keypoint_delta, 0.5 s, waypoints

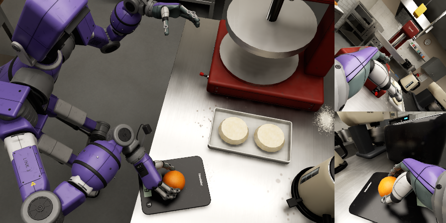R 18 988 329, 69 72 5, 14 -7 -99, 62, tips 15 8 125, 23 83 125, 7 88 125, -10 42 56. L 50 823 832, 40 7 -92, -92 10 -39, 96, tips 15 12 123, 21 -106 124, 4 -106 125, -13 -107 122. Camera 1033, 0 86 51, 100 0 0

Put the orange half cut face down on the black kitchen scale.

R500505501502498485498500514t501517499i500493500m500491499r500500500 L500500500
